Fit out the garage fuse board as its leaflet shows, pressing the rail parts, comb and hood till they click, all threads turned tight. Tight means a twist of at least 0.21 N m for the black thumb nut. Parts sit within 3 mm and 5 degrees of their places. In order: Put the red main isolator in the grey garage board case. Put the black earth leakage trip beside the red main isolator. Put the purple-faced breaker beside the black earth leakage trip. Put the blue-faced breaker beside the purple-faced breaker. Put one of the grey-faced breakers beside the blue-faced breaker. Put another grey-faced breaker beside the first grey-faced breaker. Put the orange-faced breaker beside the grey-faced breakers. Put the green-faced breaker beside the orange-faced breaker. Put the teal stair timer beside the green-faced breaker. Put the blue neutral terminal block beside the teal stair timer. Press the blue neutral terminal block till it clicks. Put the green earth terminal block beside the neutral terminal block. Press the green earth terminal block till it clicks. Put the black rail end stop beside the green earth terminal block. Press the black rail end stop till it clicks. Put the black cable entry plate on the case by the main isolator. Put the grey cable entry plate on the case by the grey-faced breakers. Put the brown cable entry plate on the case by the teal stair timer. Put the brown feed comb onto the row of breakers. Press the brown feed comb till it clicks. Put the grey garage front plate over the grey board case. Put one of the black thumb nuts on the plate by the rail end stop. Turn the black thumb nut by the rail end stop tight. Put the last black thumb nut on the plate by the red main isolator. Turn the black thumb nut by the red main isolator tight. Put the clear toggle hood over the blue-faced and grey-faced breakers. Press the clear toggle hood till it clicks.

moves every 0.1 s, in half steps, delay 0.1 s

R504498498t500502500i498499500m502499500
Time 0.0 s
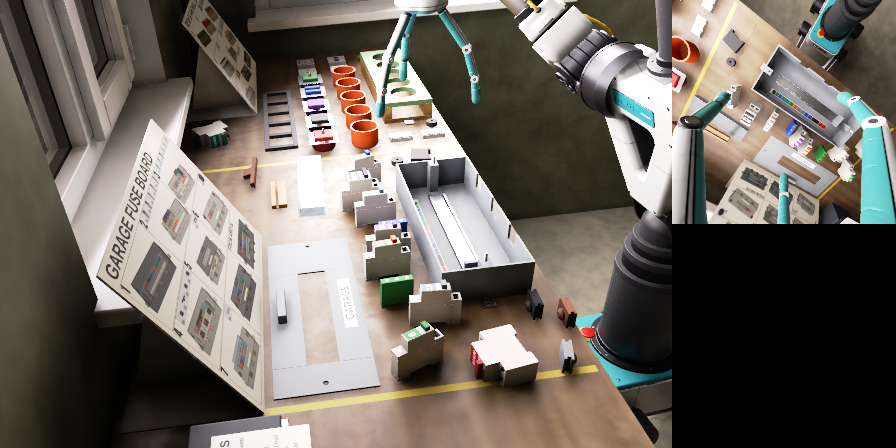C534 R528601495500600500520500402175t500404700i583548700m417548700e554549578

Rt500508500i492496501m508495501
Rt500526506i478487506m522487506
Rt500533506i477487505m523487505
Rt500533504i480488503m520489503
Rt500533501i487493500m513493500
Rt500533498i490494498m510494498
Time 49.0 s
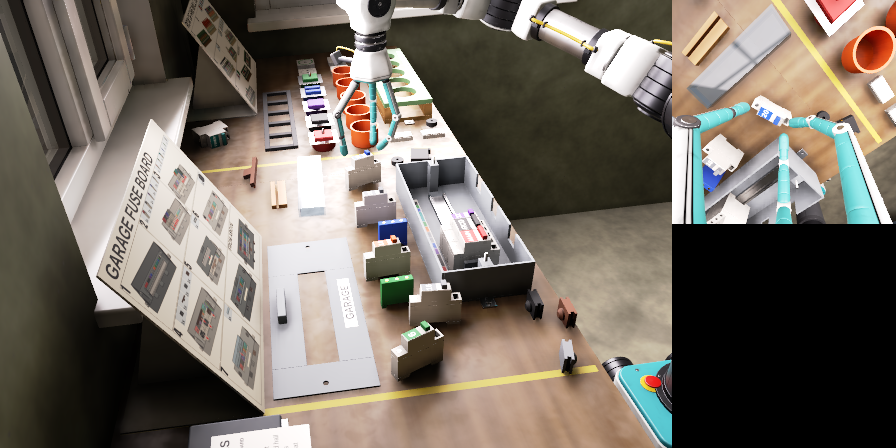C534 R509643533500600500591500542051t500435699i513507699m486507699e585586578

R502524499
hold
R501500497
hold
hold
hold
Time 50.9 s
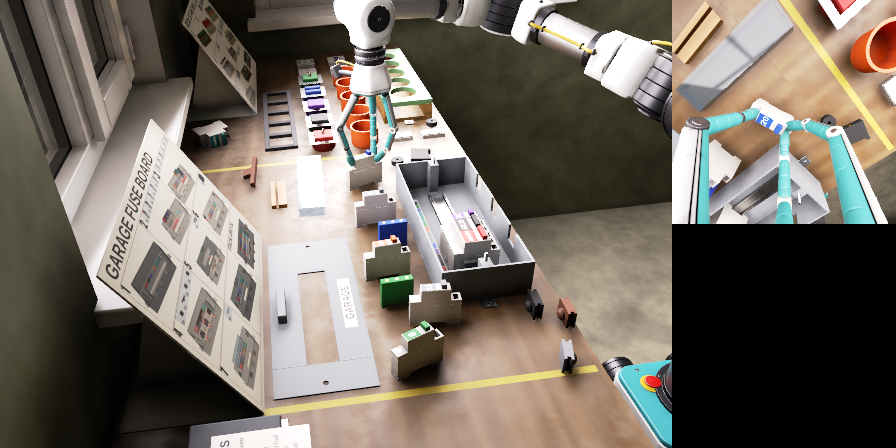C534 R509649532500600500591500542030t500452700i506505700m493505700e585589579

R504476498
R504452498e499482494
R507416492e496468487
R514396482e497460484
R530400457500506500500
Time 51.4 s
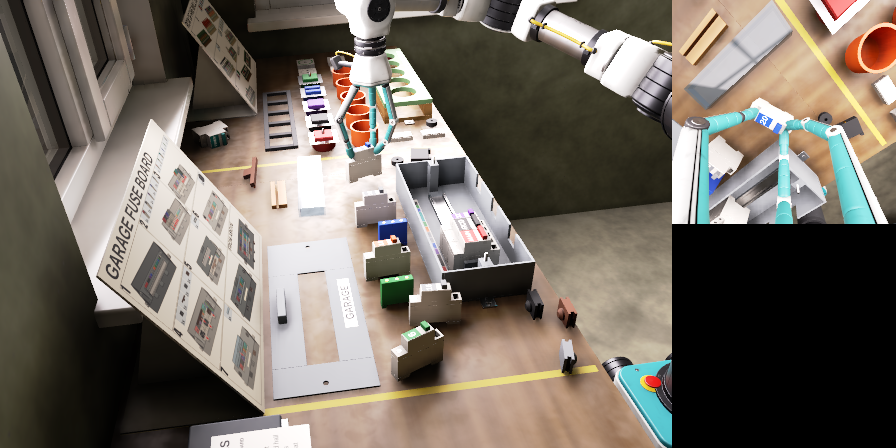C534 R509642532500600500591500542030t500451700i507504700m493504700e585586578

R548420430500512500500
R565452409502516499500
R572474396502516499500
R577490392500516500500e492482484
R578496389500518500500
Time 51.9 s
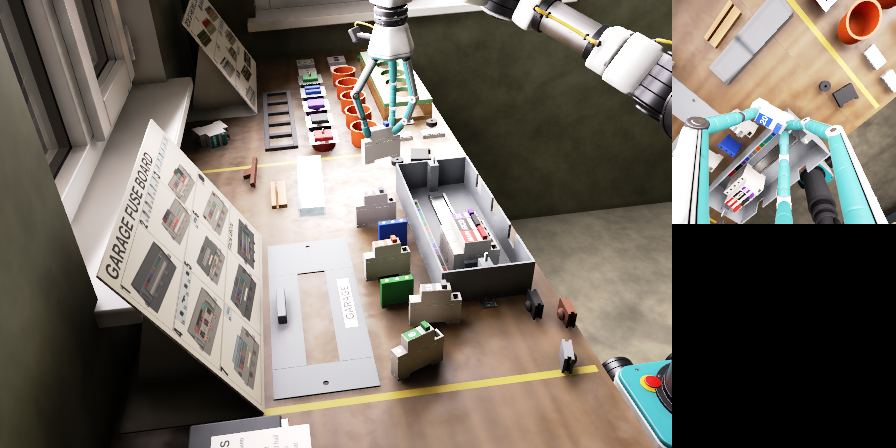C534 R521627515499600500594500533030t500451700i507504700m493504700e584578573

R579498391500518500500
R578498389499518498500
R578500389497518499500
R577508392497518499500e475482461
R570524397497516499500e475484461
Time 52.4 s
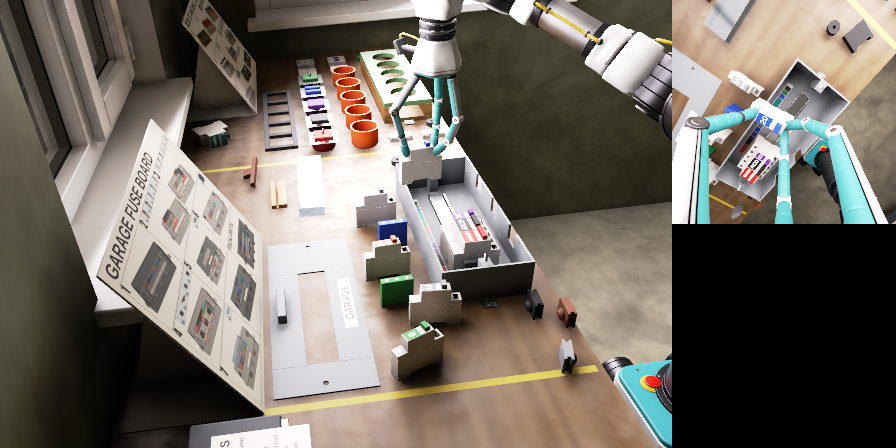C534 R537627493499600501598501521030t500451700i507504700m493504700e580573568

R563540405499514498500e471490458
R547554426499510498500e473504471
R529558450500506500500e478512482
R516548474
R511536486
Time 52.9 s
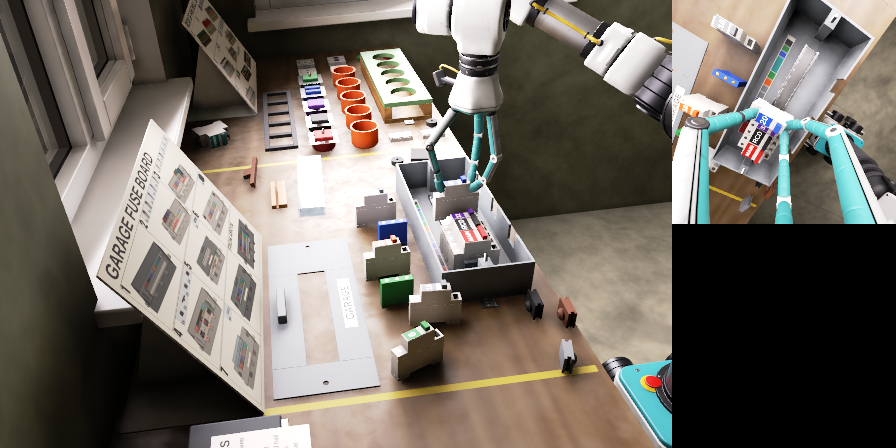C534 R549638474499600500599500512030t500451700i507504700m493504700e574571559

R503522492
R503510496
hold
hold
hold
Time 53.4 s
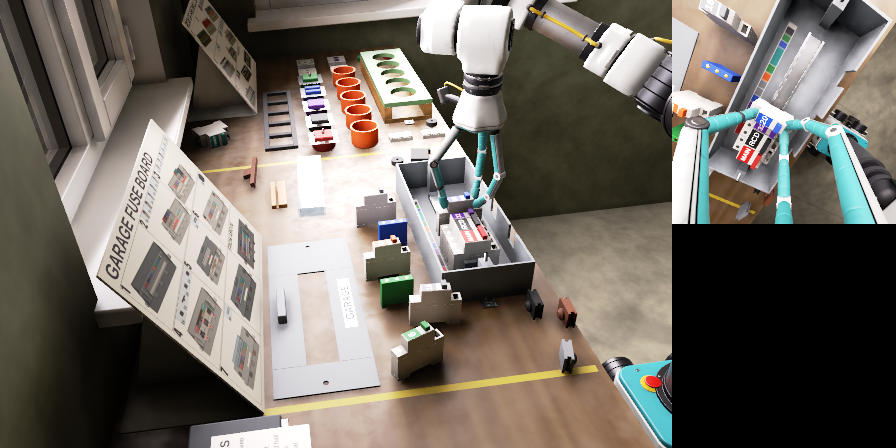C534 R550642473499600500599501511030t500451700i507504700m493504700e573573558

R505504496497502499500
R506512495
R505520496
R503522496
R503522496
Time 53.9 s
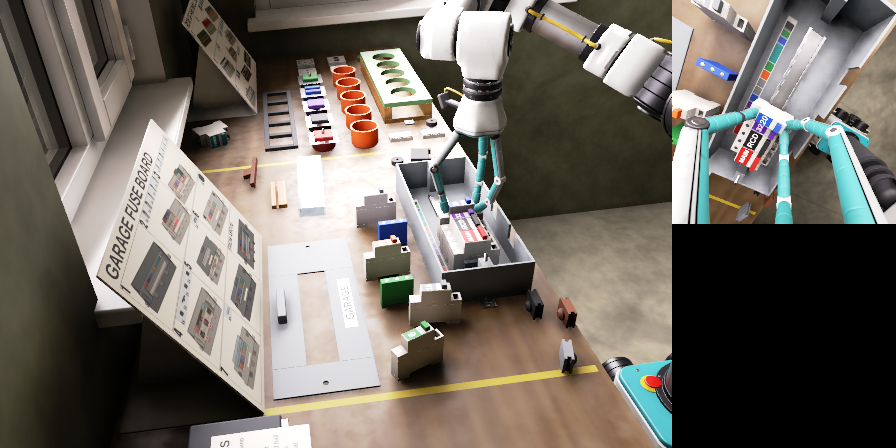C534 R550645472500600499599500511030t500451700i507504700m493504700e573574559

R503522496
R503524496
R504526498
R502532499
R500534500t500510500
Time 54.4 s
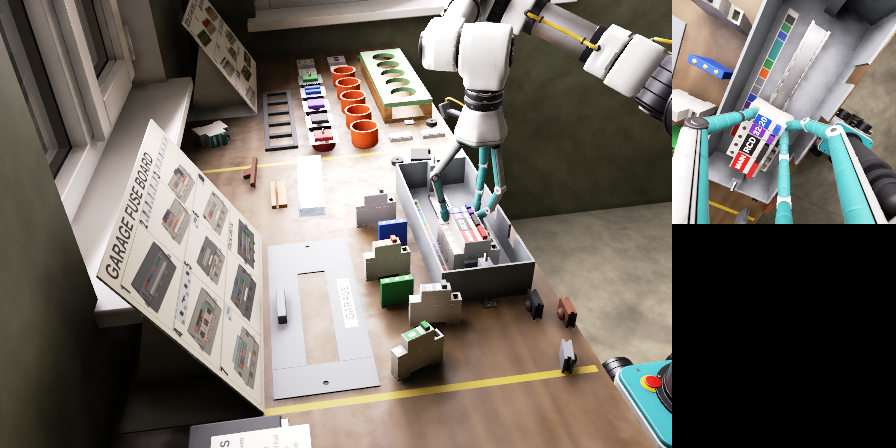C534 R550648472499600499599501510029t500450700i505503699m495503699e572576559

R498536501i497494499m502495499
R498530501
R497518499t500507500
R497504499
R498494501
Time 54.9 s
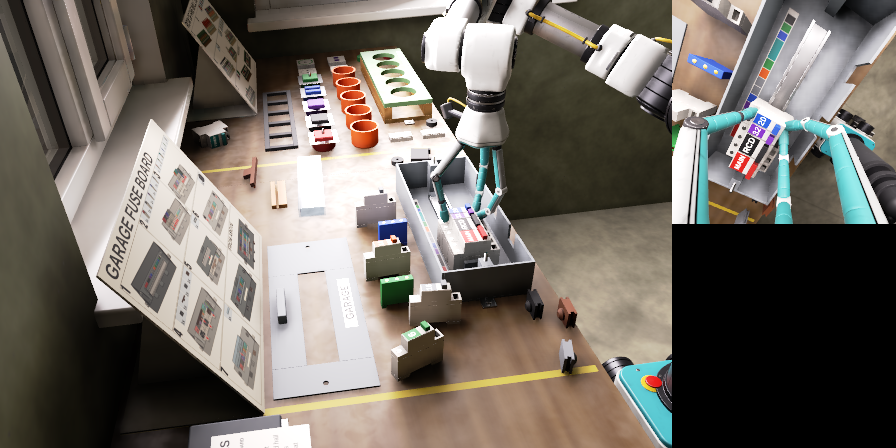C534 R550649472499600499599502510029t500450700i506503698m495503698e572576559

R500486500e504494503
R500486500e504492505
R502486499
Rm504494498
hold
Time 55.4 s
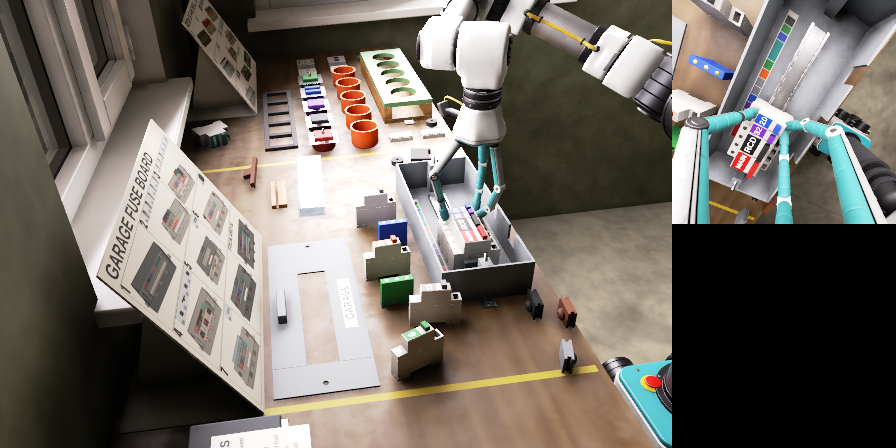C534 R550648472500600499599500511030t500450700i505504700m494504700e572575559

Ri497494498
Rm504495499
hold
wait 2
Rt500488500i505503500m495503500
Ri504502499m496502499
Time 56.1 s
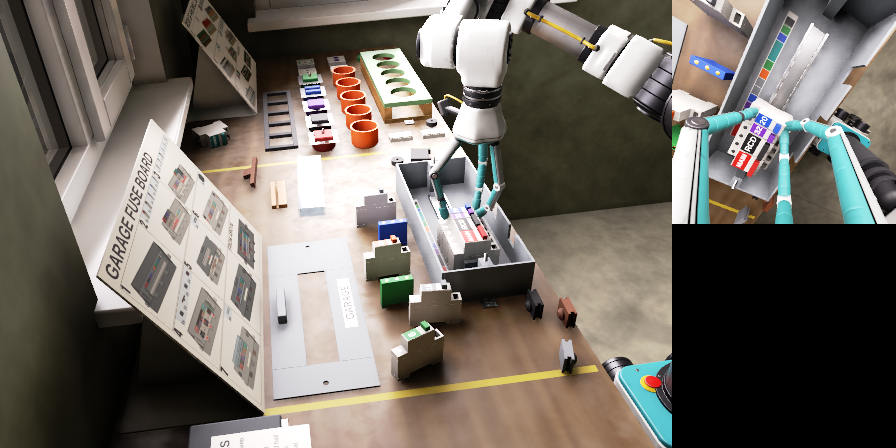C534 R550647472500600499599500511030t500450700i505504700m494504701e572575559

Rt500488500i504502499m496502499
Rt500490499i505503500m495503500
Rt500495499i504502500m497502500
Rt500499500i503501501m498501500
Rt500502500
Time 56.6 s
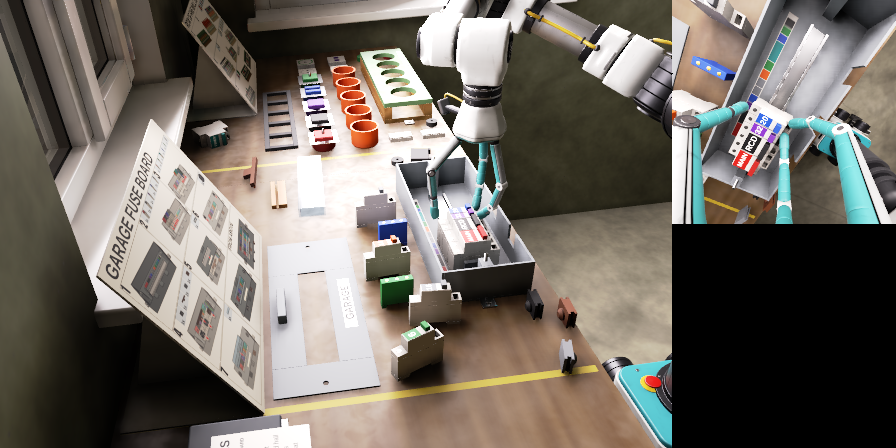C534 R550647472500600499599500510052t500433700i513508699m487508700e572575559

hold
Rt500501500
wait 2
R502480499
R500462496
R496450482500502500500
R490452460
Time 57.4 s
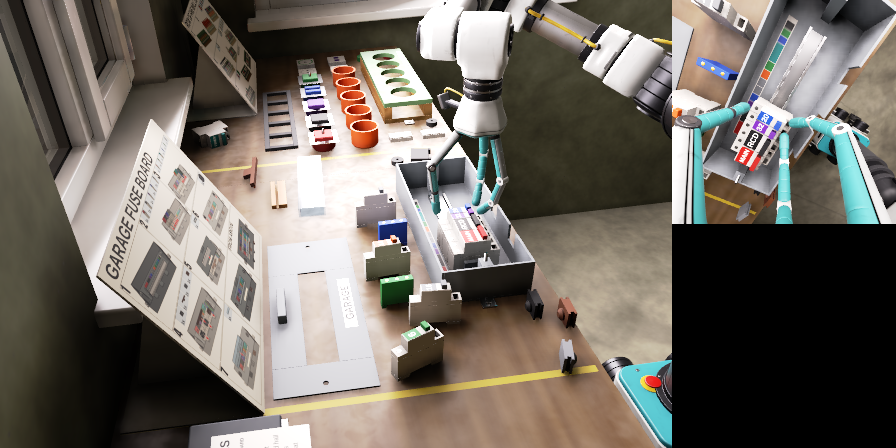C534 R550643472500600499599500511051t500435700i513508700m487508700e573574559

R478466431500504500500
R467480403500504500500e459480411
R461488388500506500500e456482395
R461492381501506502500e461482390
R461492381501506502500
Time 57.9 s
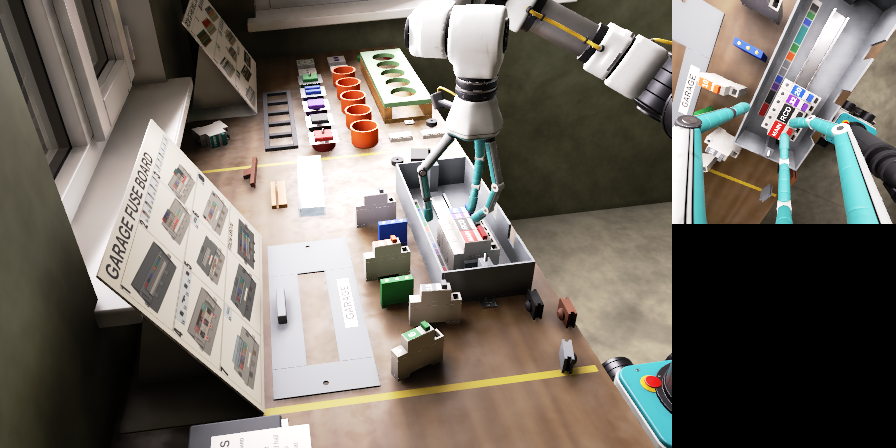C534 R543637451501600499600499507051t500435700i513508700m487508700e565567538

R462492383501506502500
R461494388498506501500
R466496397498506501500
R473504415
R480512436
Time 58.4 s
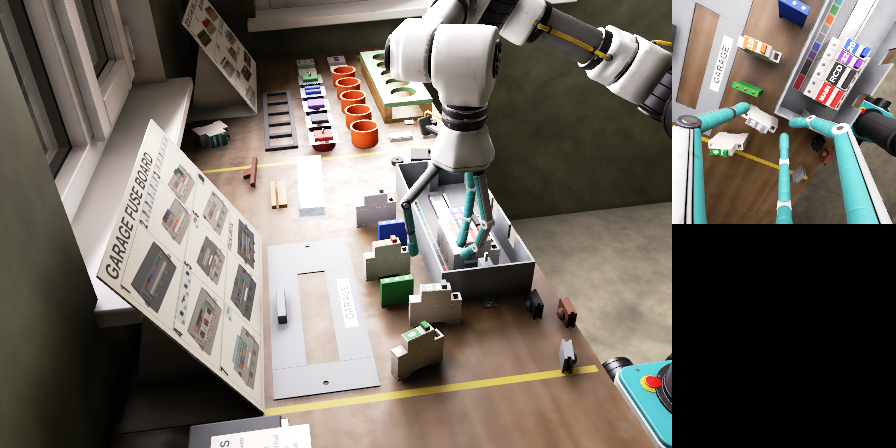C534 R535636429501600500600499503051t500435700i513508700m487508700e560567517

R490518460499502503500
R494520478
R500514491
R501508497
hold
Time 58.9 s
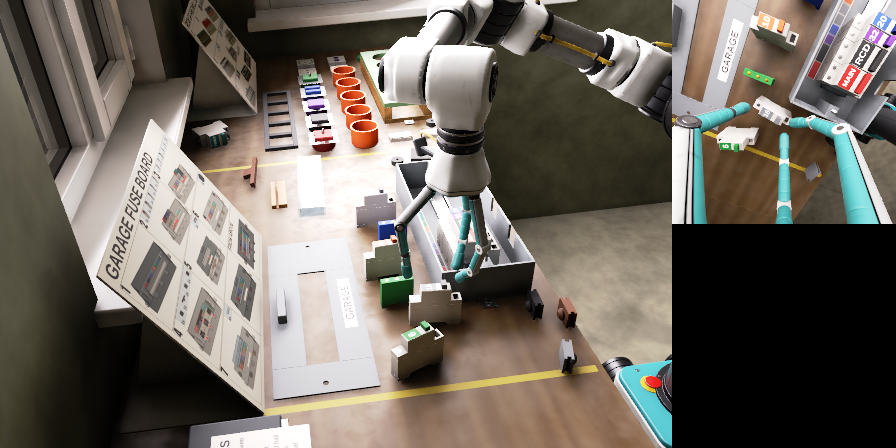C534 R533640422500600499600500501051t500435700i513508700m487508700e558569508

hold
hold
R503516496
R505534496502500499500
R505546496
R503542496
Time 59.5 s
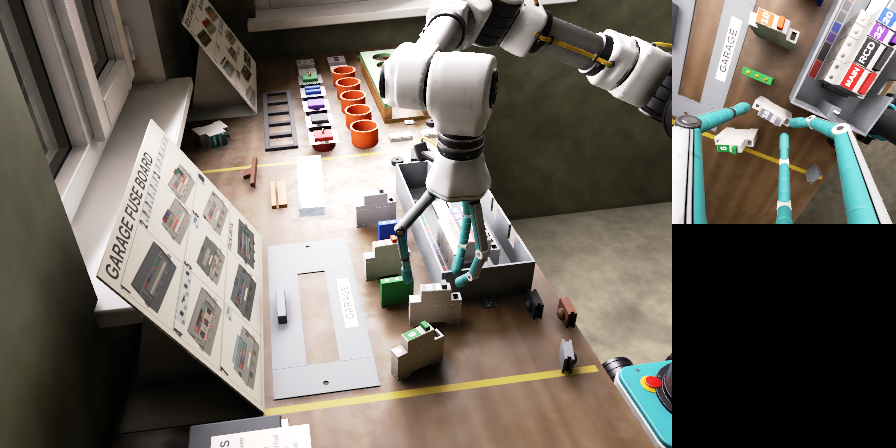C534 R533644422500600500600500501051t500435700i513508700m487508700e557572508

R504524498
R504510498
hold
hold
hold
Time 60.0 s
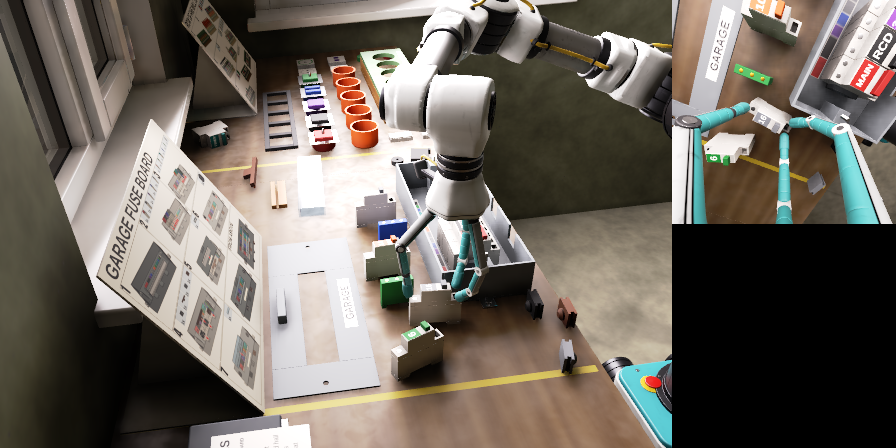C534 R533649422500600500600500501051t500435700i513508700m487508700e557573508

Rt500512501i495497500m506496500
hold
Rt500512500i494496499m506496499
Rt500511499i496497499
Rt500512500
Rt500512499i497498500m502498500
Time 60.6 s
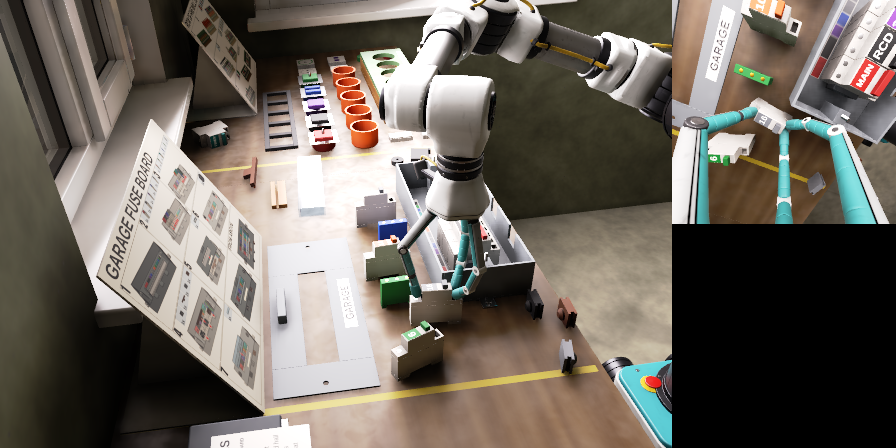C534 R533649422500600500600500501032t500450700i507505700m493505700e557573508

Rt500512499i496496499m503496499
Rt500512499i496493499m504492499
Rt500512499i496490498m505489497
Ri496488497m505488496
Ri495488496
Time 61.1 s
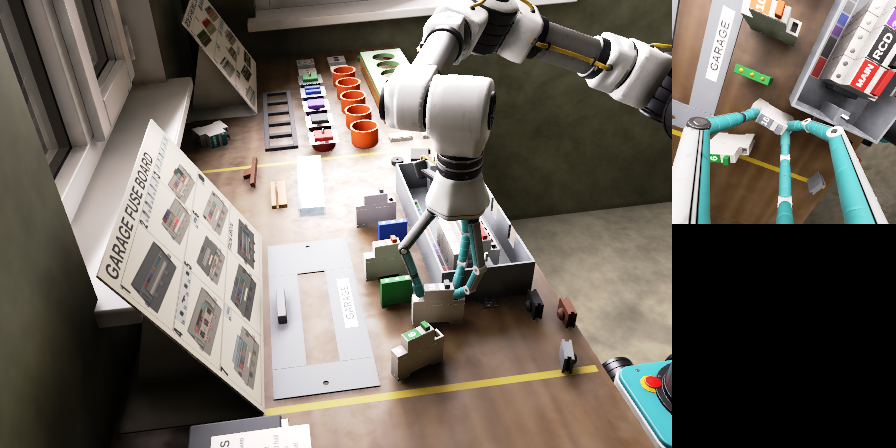C534 R533649422500600500600500501030t500452700i506506701m494505701e557573508

hold
hold
R502476499
R502450499
R504412503e516462497
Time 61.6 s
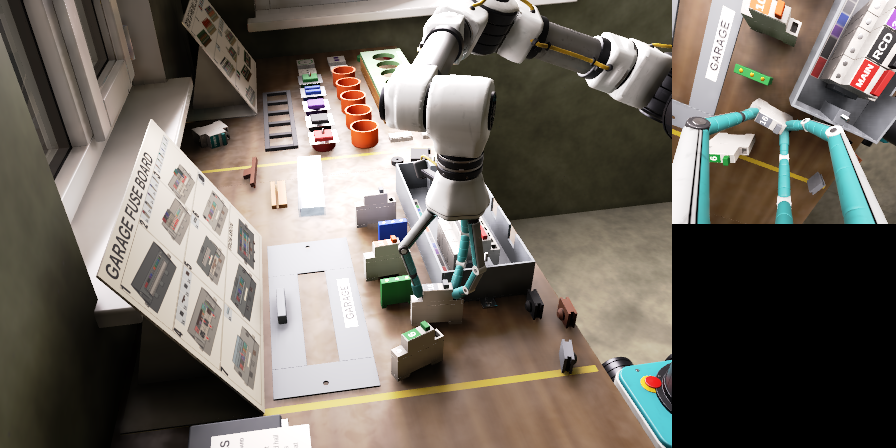C534 R533648422500600500600500501029t500451700i506504700m494504700e557573508

R508388512
R515388540
R525406570500498500500
R530438599500496500500
R536460616500494500500
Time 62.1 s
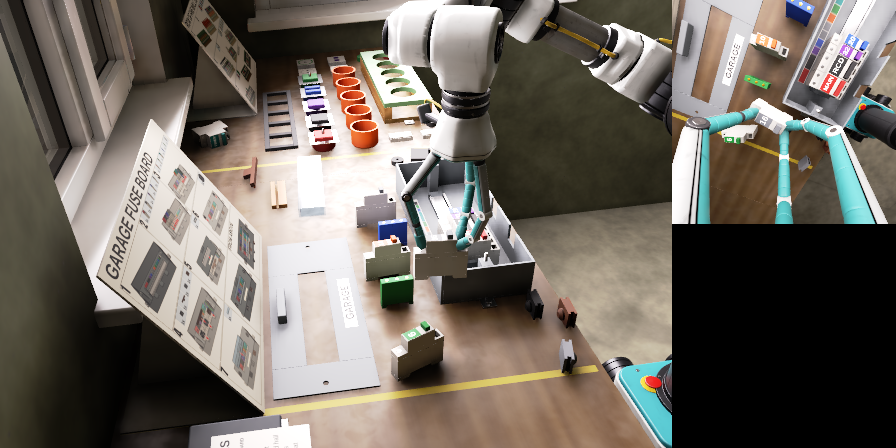C534 R535628428500600500600500502029t500451700i506504700m494504700e561563513

R540480625502494499500
R541492627502494499500e532510622
R541498627502492499500e539512619
R540498625502492499500
R539500623502494499500
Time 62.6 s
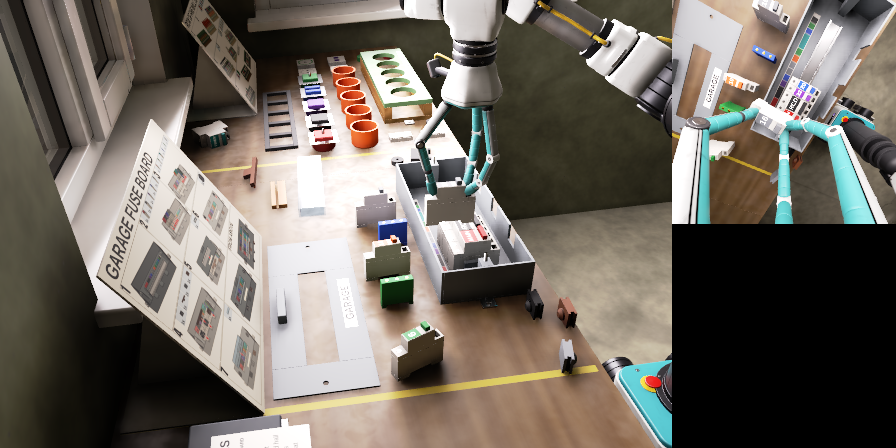C534 R543623459500600500600500507029t500451700i506504700m494504700e571564546

R539510614502494499500
R531536583
R519560544
R510574511e499534525
R505572496e491530509
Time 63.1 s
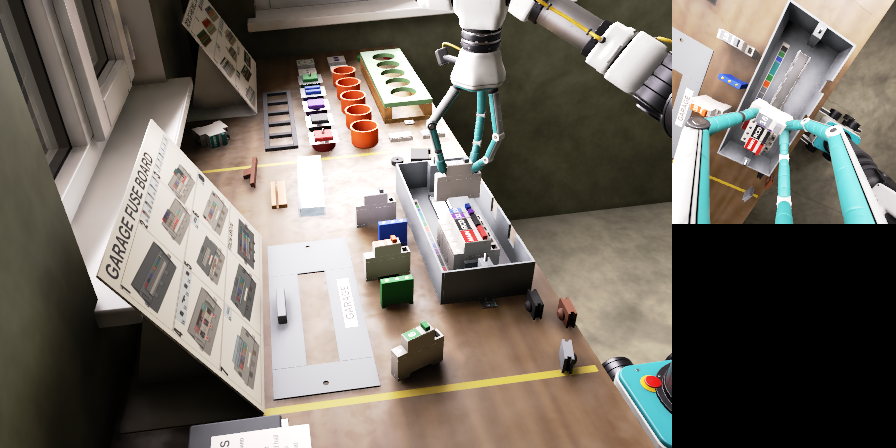C534 R549629478500600500599500511029t500451700i506504700m494504700e577570561

R505556491e490524503
R503542492e493518503
R501522493
R505510496
hold
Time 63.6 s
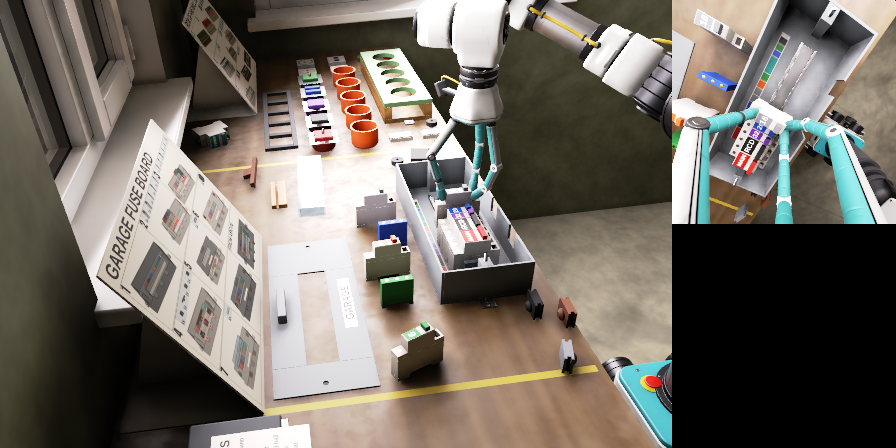C534 R550641477500600500599500511029t500451700i506504700m494504700e575574562

hold
hold
hold
hold
R501506497500498500500
R500514496
